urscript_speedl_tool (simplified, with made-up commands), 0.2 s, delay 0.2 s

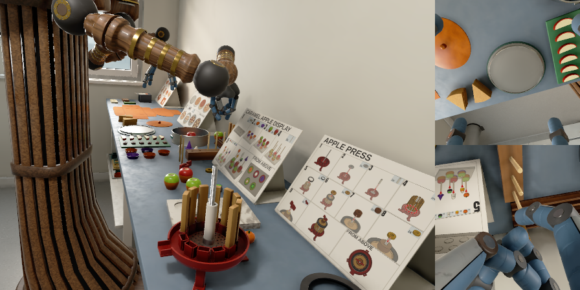R 56 270 1390, 8 98 16, 50 -18 85, 0, tips 0 34 119, 27 0 179, 0 27 179, 18 0 148. L -319 193 1824, 0 100 0, 72 0 -69, 195, tips 0 110 179, 110 0 179, 0 -110 179, -110 0 179. Base. Camera 479, 3 28 96, 100 -9 0

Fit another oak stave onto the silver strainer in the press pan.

right: speedl(in_tool([0.028, 0.220, 0.076, 0.00, 0.00, -0.15]), a=5)
right: rq_move(255)
right: set_thumb([0.000, 0.001, 0.008])
right: set_index([0.000, 0.000, 0.000])
right: set_middle([0.000, 0.000, 0.000])
right: set_ring([0.000, 0.000, 0.000])
left: speedl(in_tool([0.000, 0.000, 0.000, 0.00, 0.00, 0.00]), a=5)
left: rq_move(0)
left: set_thumb([0.000, 0.000, 0.000])
left: set_index([0.000, 0.000, 0.000])
left: set_middle([0.000, 0.000, 0.000])
left: set_ring([0.000, 0.000, 0.000])
set_base([0.000, 0.000, 0.00])
